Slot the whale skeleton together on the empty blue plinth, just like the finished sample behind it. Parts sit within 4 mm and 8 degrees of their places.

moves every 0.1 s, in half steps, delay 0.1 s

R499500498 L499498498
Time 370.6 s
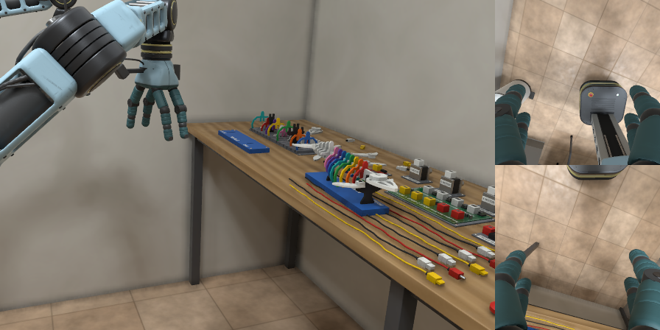C516 R457552490500600500429500571112t519434631i519566631m481566631r481434631e444512416 L388544558500600500571500429112t519566631i519434631m481434631r481566631e321510527

E493510
E474535
E449570
E427601
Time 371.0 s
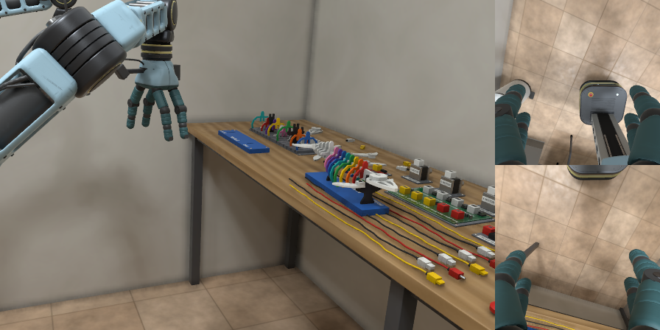C516 R457552490500600500429500571112t519434631i519566631m481566631r481434631e444512416 L388543558500600500571500429112t519566631i519434631m481434631r481566631e321510527

E415617
E418613
E435590
E460555
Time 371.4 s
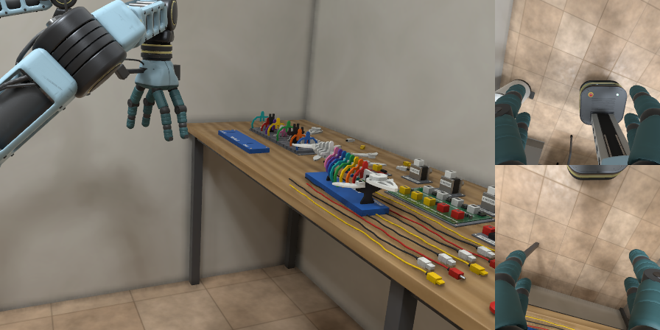C516 R457552490500600500429500571112t519434631i519566631m481566631r481434631e444512416 L388543558500600500571500429112t519566631i519434631m481434631r481566631e321510527

hold
hold
hold
hold
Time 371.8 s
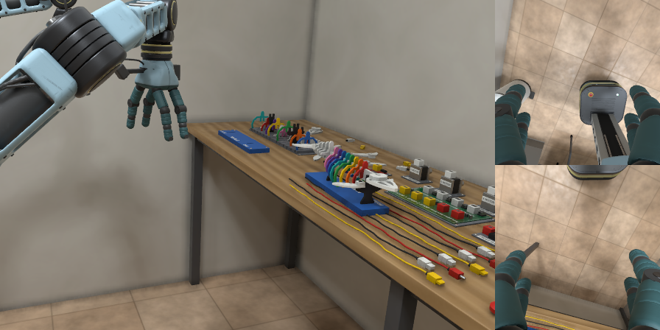C516 R457552490500600500429500571112t519434631i519566631m481566631r481434631e444512416 L388543558500600500571500429112t519566631i519434631m481434631r481566631e321510527

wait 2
R499496497
R499490497e501492503 L499490497e502492501
R499476497e501480503 L499478497e502478501
R498460499e501462503 L499460497e502462501
R497446498e500452504 L497446498e504450500
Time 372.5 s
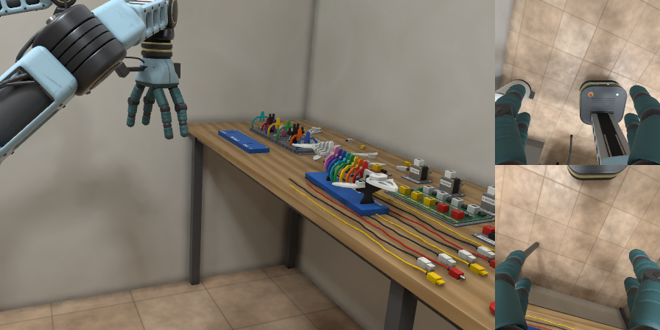C516 R457550490500600500429500571112t519434631i519566631m481566631r481434631e444511416 L389542558500600500571500429112t519566631i519434631m481434631r481566631e321509527

R497434498e497446505 L497434498e508446498
R499434497e497446505 L498434499e508446498
R499440497e498446503 L499440497e507448500
R501446498e501448503 L499446497e504448500
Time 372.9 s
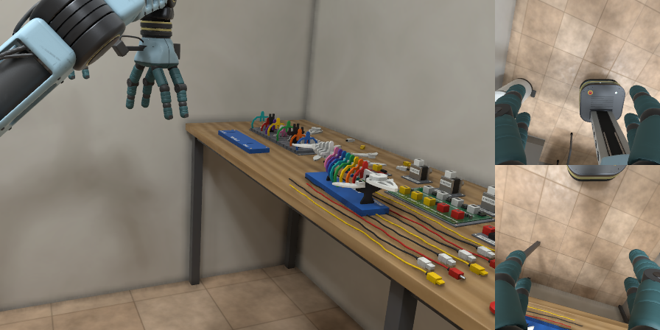C516 R456540490500600500429500571112t519434631i519566631m481566631r481434631e443502416 L388532558500600500571500429112t519566631i519434631m481434631r481566631e322500527

R499448497e501448503 L499448497e504448500
R499448497e501450503 L498448499e504448500
R499448497e501450503 L499448497e504450500
R498448499e500450504 L499446497e504450500
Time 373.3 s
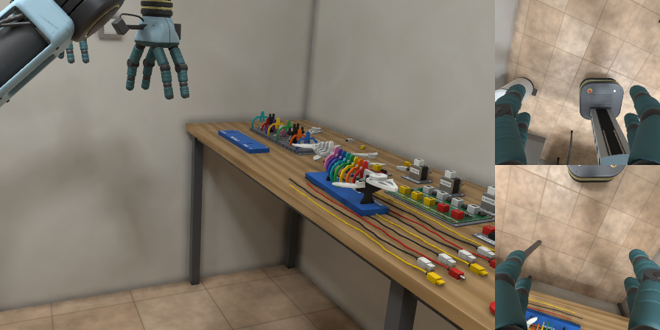C516 R457530490500600500429500571112t519434631i519566631m481566631r481434631e443490416 L388522558500600500571500429112t519566631i519434631m481434631r481566631e322488527

R498448499e500450504 L499446497e503450502
R498446499e501448503 L498446499e504448500
R499446497e501448503 L498448499e502448501
R499454497e503450499 L497454498e501448503
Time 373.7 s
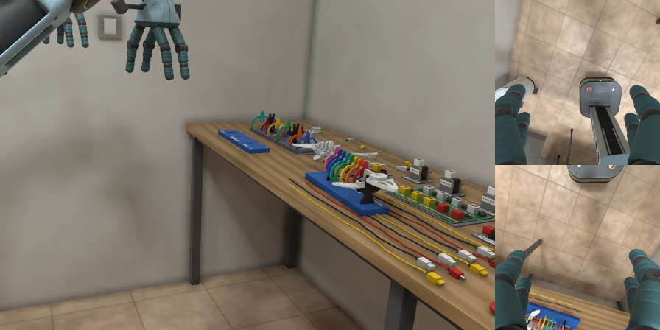C516 R457521490500600500429500571112t519434631i519566631m481566631r481434631e443481416 L388513558500600500571500429112t519566631i519434631m481434631r481566631e322479527

R499466497e504458500 L498466496e498458503
hold
hold
hold
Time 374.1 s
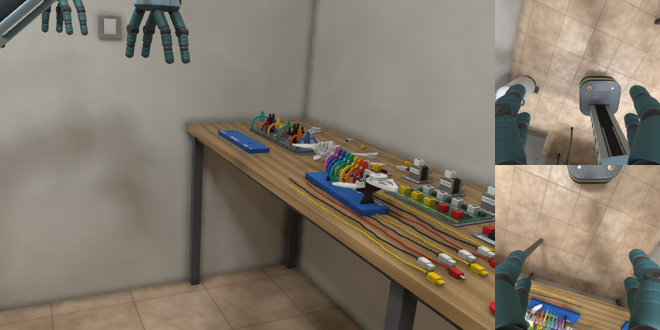C516 R457515490500600500429500571112t519434631i519566631m481566631r481434631e444476416 L388507558500600500571500429112t519566631i519434631m481434631r481566631e321474528

hold
hold
hold
Re507508504
Re518522505
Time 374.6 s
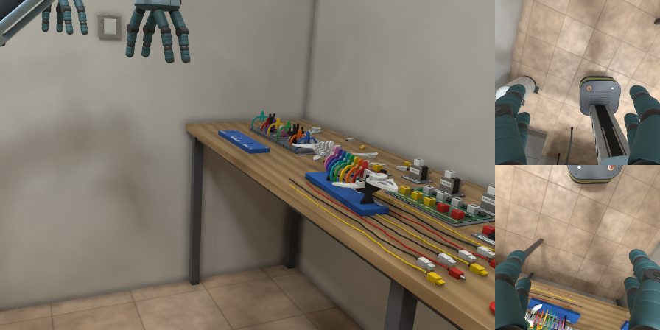C516 R457515490500600500429500571112t519434631i519566631m481566631r481434631e444476416 L388507558500600500571500429112t519566631i519434631m481434631r481566631e321474527

Re526532507
R499500497e530538509
Re521530508
hold
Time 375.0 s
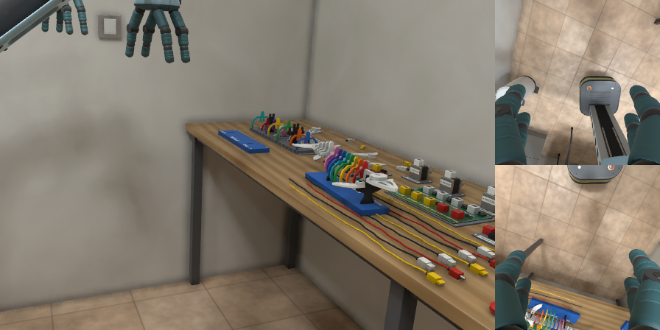C516 R457515490500600500429500571112t519434631i519566631m481566631r481434631e448481417 L388507558500600500571500429112t519566631i519434631m481434631r481566631e321474527

hold
hold
hold
hold
Rt500509500i500491500m500491500r500509500 L505508503
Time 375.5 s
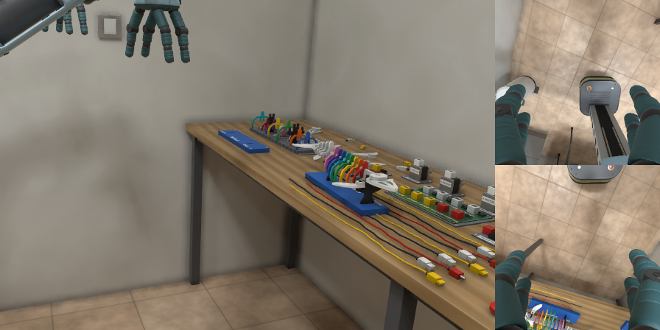C516 R457515490500600500429500571112t519434631i519566631m481566631r481434631e449482417 L388507558500600500571500429112t519566631i519434631m481434631r481566631e321474527

Rt500512500i500488500m500488500r500512500 L509520508
Rt500511500 L518546521499500497500
Rt500511499i500490499m500490499r500510499 L526570530499500494500e516538531
Rt500511500i500489500m500489500r500511500 L535596538e520548539
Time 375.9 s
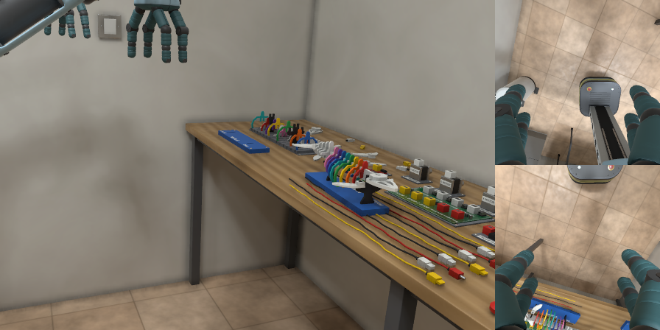C516 R457515490500600500429500571093t519446631i519555631m481555631r481445631e449482417 L391512560501600500571499429112t519566631i519434631m481434631r481566631e323477530

Rt500511500i500489500m500489500r500511500 L539612543497500493500e523560543
Rt500512500i500488500m500488500r500512500 L540622542497500493500e524564541
Rt500512500i500489500m500489500r500511500 L538628538498500492500
Rt500512500i500489500m500489500r500511500 L534630533498500492500
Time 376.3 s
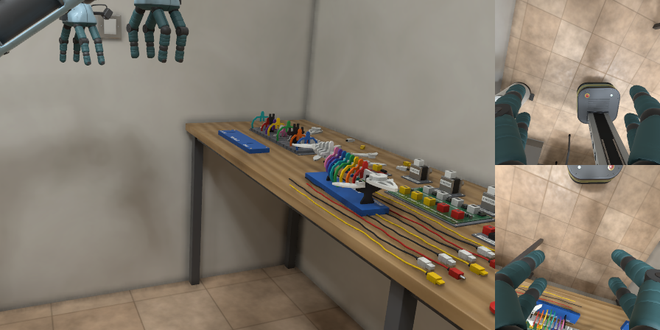C516 R457515490500600500429500571067t519460631i519543631m481543631r481457631e449482417 L397531568504600497571496429112t519566631i519434631m481434631r481566631e327487537

Rt500505500i500489500m500489500r500511500 L530632528499500490500
Rt500505500i500495500m500495500r500505500 L526634523499500490500
Ri500495500m500495500r500505500 L523636517497500489500e512572526
Rt500505499i500494499m500494499r500506499 L519638512496500491500
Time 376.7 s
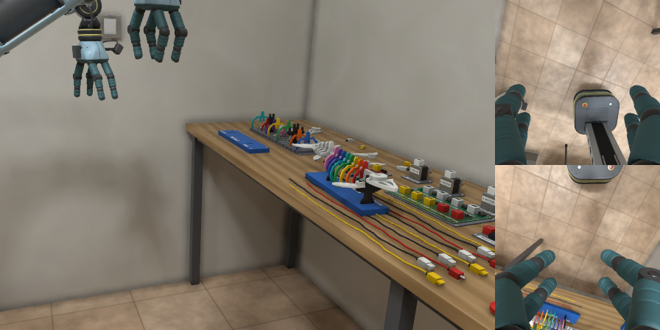C516 R457515490500600500429500571049t519468631i519533631m481533631r481467631e449482416 L402551572508600496570492430112t519566631i519434631m481434631r481566631e329495540

Rt500501500i500499500m500499500r500501500 L516638508496500491500
Ri500499500m500499500r500501500 L512638503497500489500
L511638497497500489500
L505640492497500489500
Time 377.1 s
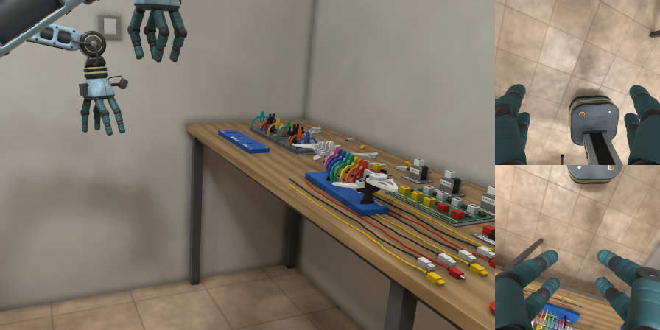C516 R457515490500600500429500571043t519471631i519530631m481530631r481470631e449482417 L406575574512599494570487430112t519566631i519434631m481434631r481566631e331507544

L504640486497500489500
L501640479497500489500
L497638475497500489500e512566500
L493636470497500489500
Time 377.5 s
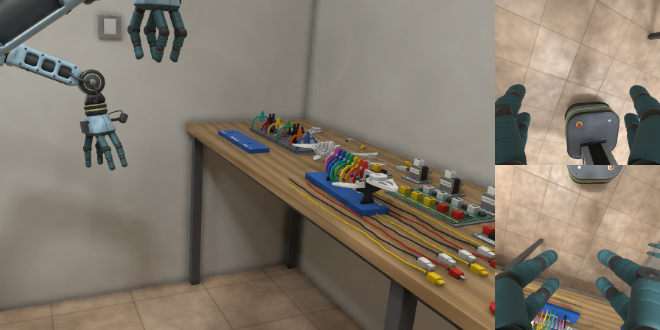C516 R457515490500600500429500571044t519470631i519530631m481530631r481470631e449482417 L407602572519598491569480430112t519566631i519434631m481434631r481566631e333521545

L490634463497500489500
L486632458496500488500
L483632452496500488500
L478628448496500488500
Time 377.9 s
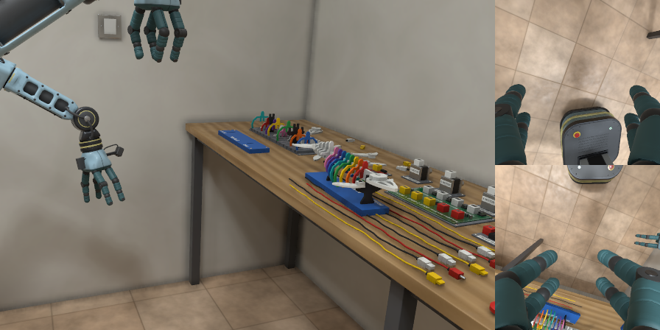C516 R457515490500600500429500571044t519470631i519530631m481530631r481470631e449482417 L406625566525596489567474431112t519566631i519434631m481434631r481566631e333533544

L475626442497500489500
L471622437497500489500
L469620433496498491500
R500504496500496500500 L463616427496500491500
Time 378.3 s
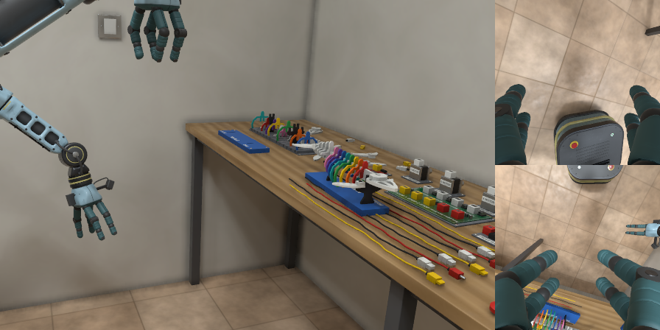C516 R457515490500600500429500571044t519470631i519530631m481530631r481470631e449482417 L402647556531594486566469431112t519566631i519434631m481434631r481566631e332546541

R502510494501490498500 L460612425496500491500
R506522490504482498500 L456606420498500492500
R509534486504472498500 L453602416498500492500
R513546482504464498500 L449596411498500492500
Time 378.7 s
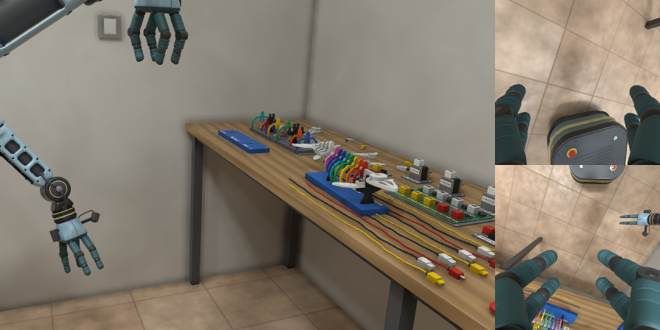C516 R457518489501600501425500566044t519470631i519530631m481530631r481470631e451483414 L395667544535592484564464432112t519566631i519434631m481434631r481566631e329559535

R514552481505458496500 L447592408498500492500
R516556482505454496500 L442586404497500493500
R514556481507454497500 L439582402497500493500
R514556481507454497500 L436576398497500493500
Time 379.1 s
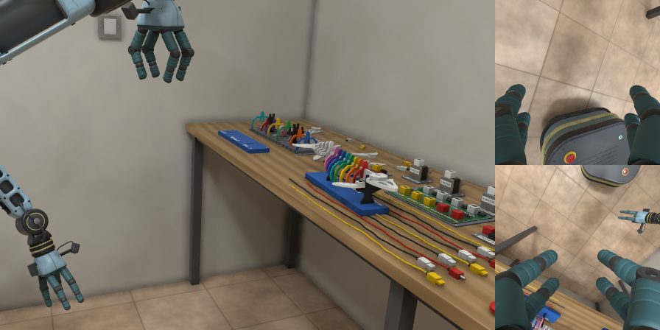C516 R460527487502600504411500545044t519470631i519530631m481530631r481470631e455488408 L386683528539590483562460433112t519566631i519434631m481434631r481566631e324570528

R513556480507454497500 L436570396
R512556481506452499500 L434564395499500494500
R511556483507452500500 L432558391497500493500
R511556483507454500500 L427554390497500493500
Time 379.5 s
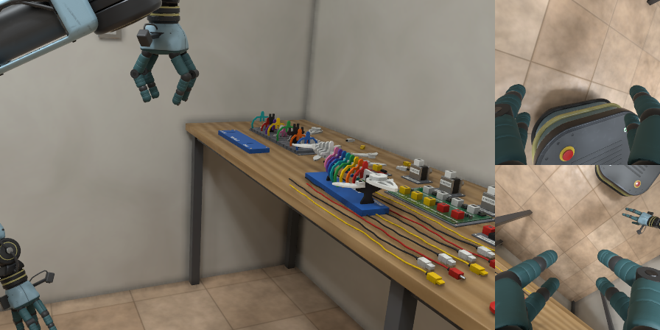C516 R462535484502600508402500522044t519470631i519530631m481530631r481470631e458492404 L377694513542589482561457433112t519566631i519434631m481434631r481566631e318577520

R509558482507454500500 L426548389497498493500
R508556479507454500500 L425540387499500494500
R508556479507454500500 L425534387499500494500
R507556481507454500500 L425526387499500494500
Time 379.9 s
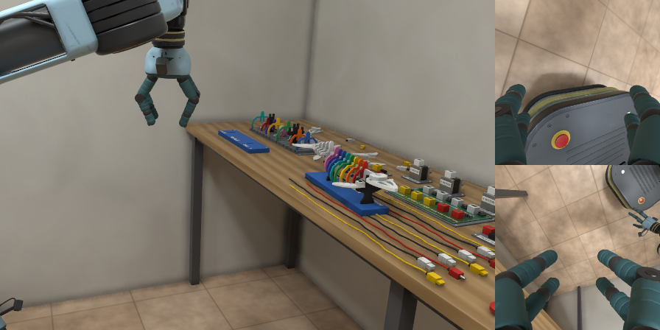C516 R464547481499599513400500491044t519470631i519530631m481530631r481470631e462500397 L363703491545587480559454434112t519566631i519434631m481434631r481566631e305587501

R507554481506456502500 L424522391499498494500
R505548484504460500500 L431516402499498494500
R504538486503468502500 L443510417
R502526489503476502500 L459506441499500497500
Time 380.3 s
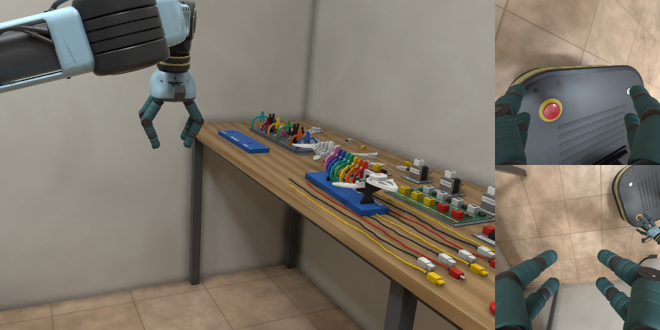C516 R466556478495599515406500466044t519470631i519530631m481530631r481470631e464505393 L351707473548585479558451435112t519566631i519434631m481434631r481566631e297589484

R500518493502486501500 L474502462
L488500481
R497504498500498500500
R498500499 L498500499
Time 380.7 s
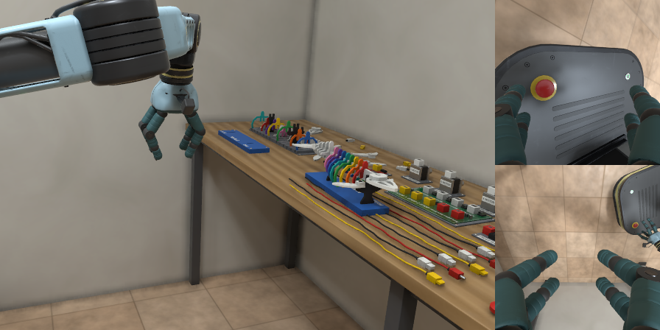C516 R466559477492598516409500458044t519470631i519530631m481530631r481470631e464506392 L346707467549585479558450435112t519566631i519434631m481434631r481566631e295588479

hold
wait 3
R497498498
R496496500
hold
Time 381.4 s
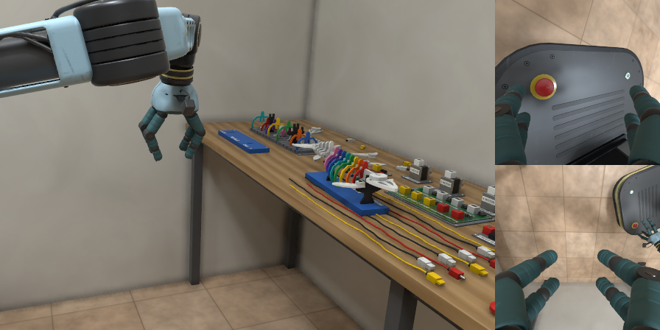C516 R466559477492598516409500458044t519470631i519530631m481530631r481470631e464506392 L346707467549585479558450435112t519566631i519434631m481434631r481566631e295588479

hold
hold
hold
B503501500
B507504500
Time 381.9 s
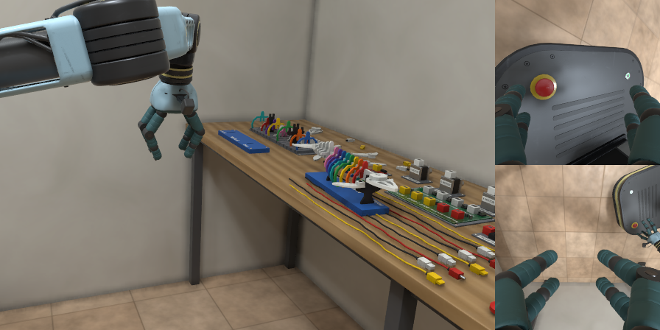C516 R466559477492598516409500458044t519470631i519530631m481530631r481470631e464506392 L346707467549585479558450435112t519566631i519434631m481434631r481566631e295588480

B513506500
B518509500
R499500502 B524512499
B528514499
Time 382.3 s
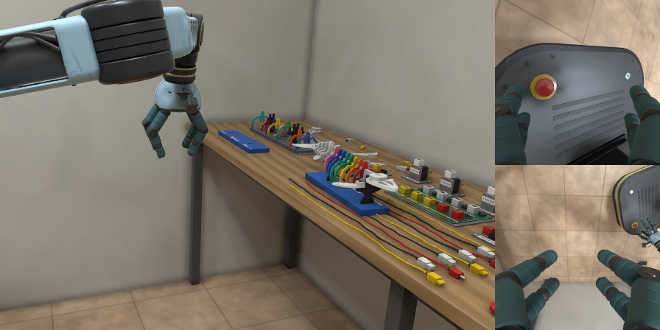C516 R467559481492598516409500458044t519470631i519530631m481530631r481470631e466506397 L348707471549585479558450435112t519566631i519434631m481434631r481566631e297588484

B533516499
B538519500
B543521499
B547523499
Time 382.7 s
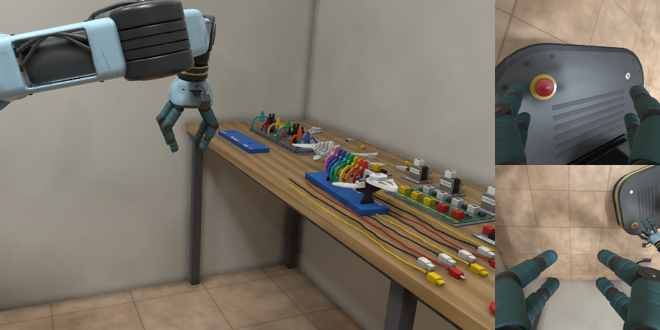C516 R473559497492598516409500458044t519470631i519530631m481530631r481470631e472506415 L354707488549585479558451435112t519566631i519434631m481434631r481566631e303588503

B551525499
B554527499
B557528499
B560530499
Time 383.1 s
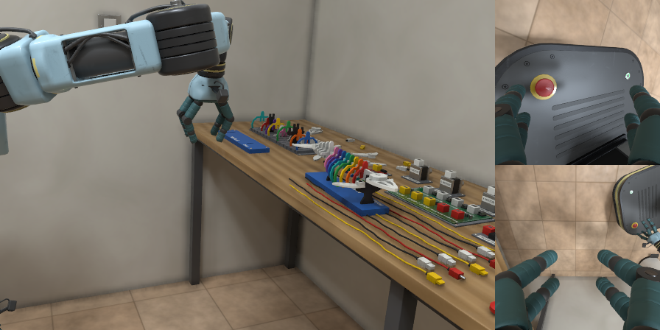C516 R481559520492598516409500458044t519470631i519530631m481530631r481470631e480506438 L361707510549585479557450435112t519566631i519434631m481434631r481566631e312588527

B563531499
B566532499
B567533499
B568534499
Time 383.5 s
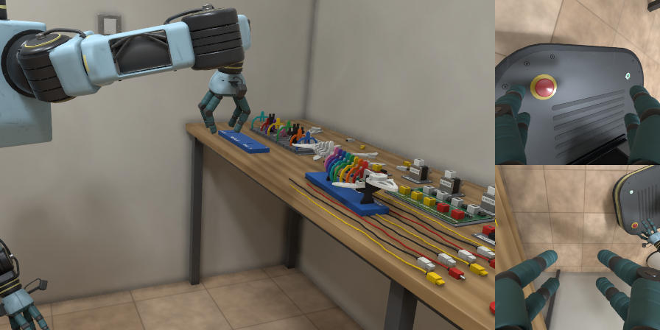C516 R491559547492598516409500458044t519470631i519530631m481530631r481470631e489506466 L371707538549585478557450435112t519566631i519434631m481434631r481566631e322588555

B569534498
B570535498
B570535499
B570534499
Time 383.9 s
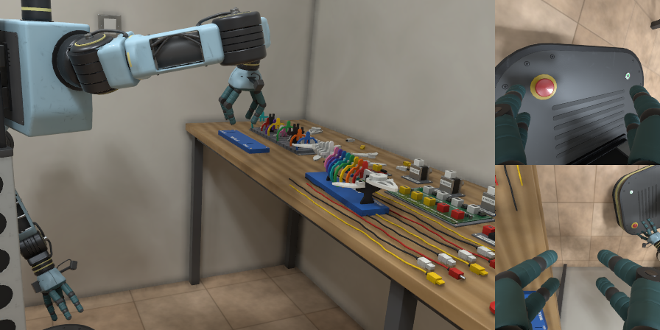C516 R501559577492598516409500459044t519470631i519530631m481530631r481470631e500506496 L382707568549585478557450434112t519566631i519434631m481434631r481566631e332588586

B569534499
B568533498
B566533499
B564531499
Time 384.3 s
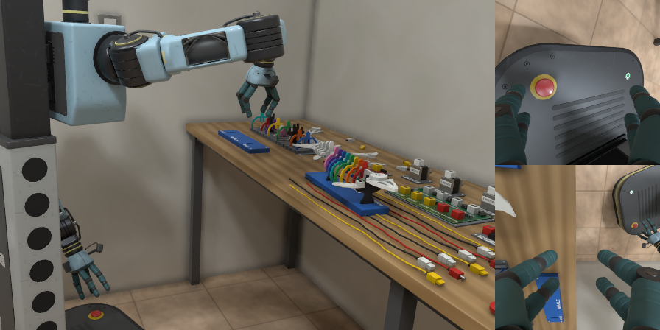C516 R512559606492598516409500459044t519470631i519530631m481530631r481470631e510506525 L393707598549585478557450434112t519566631i519434631m481434631r481566631e343588615

B561530499
B559529499
B556528499
B552526499
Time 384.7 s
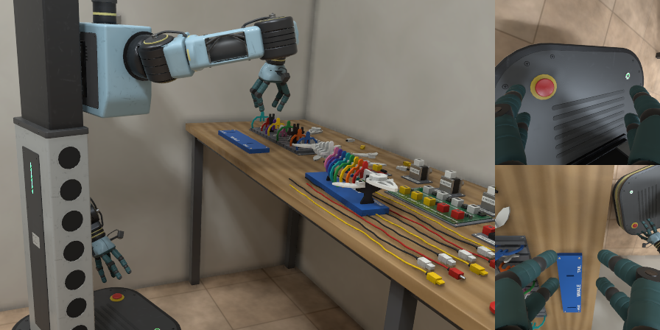C516 R521559629492598516409500459044t519470631i519530631m481530631r481470631e517506545 L401707622548585478557450434112t519566631i519434631m481434631r481566631e350588635

B548524499
B544522499
B540520499
B536517499
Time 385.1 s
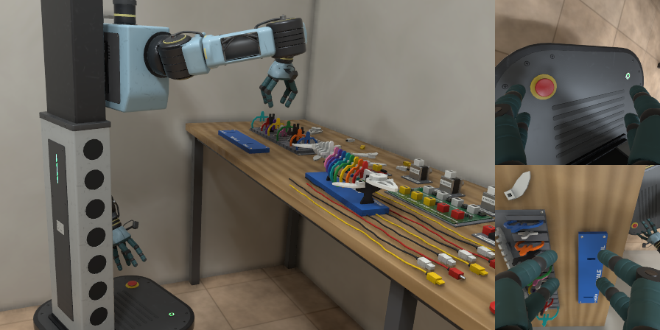C516 R529559653492598516408500460044t519470631i519530631m481530631r481470631e526506570 L410707645548585478556450434112t519566631i519434631m481434631r481566631e360588661

B531515499
B525512500
B520510500
B515507500
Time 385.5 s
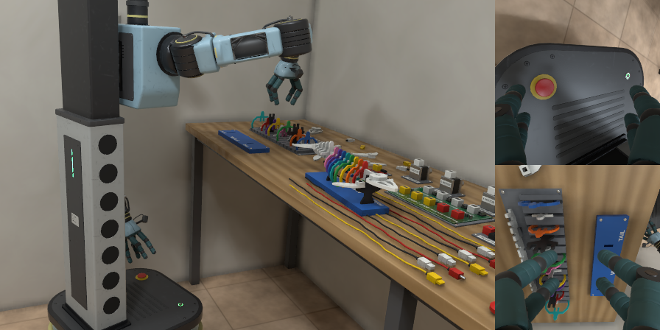C516 R534559665492598516408499460044t519470631i519530631m481530631r481470631e530506581 L414707658548585478556450434112t519566631i519434631m481434631r481566631e364588673

B510505499
hold
hold
hold
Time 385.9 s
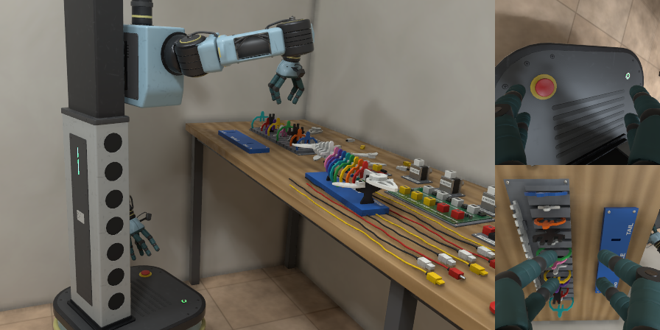C516 R536559669492598516408499460044t519470631i519530631m481530631r481470631e531506584 L416707662548585477556450434112t519566631i519434631m481434631r481566631e365588676

R504504505502500501500t500502499i500496499m500496499r500504499
R512512514505500503500t500506498i500491498m500491498r500509498
R524520526513500505500t500502499i500497499m500497499r500503499
R532528536521500508500t500499501i500501501m500501501r500499501
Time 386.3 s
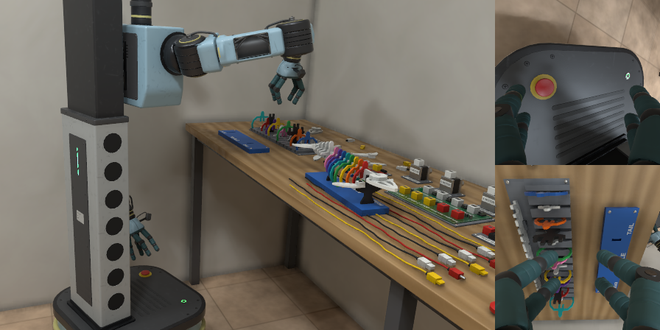C516 R537560670491598518408499460036t519473630i519526630m481526630r481474630e532508585 L416707661548585478556450434112t519566631i519434631m481434631r481566631e365588675

R540536542529500510500i500504501m500504501r500496501
R543540544532500512500i500503501m500503501r500497501
R540544538529502510500
R533546531524502507500
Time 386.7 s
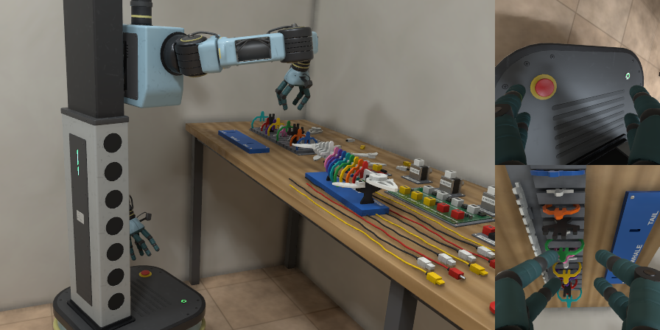C516 R543565676486594530409499460041t519471631i519528631m481528631r481472631e533512585 L416707661548585478556450434112t519566631i519434631m481434631r481566631e365588675

R519542518516502505500
R507530509
R499516502
hold
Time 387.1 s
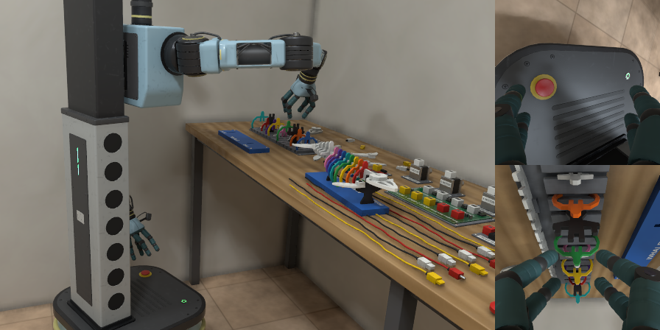C516 R547573681482590540408500460041t519471631i519528631m481528631r481472631e533517586 L416707661548585478556450434112t519566631i519434631m481434631r481566631e365588675

hold
hold
R499512502t500506500i500495500m500495500r500505500
R499524502498498499500
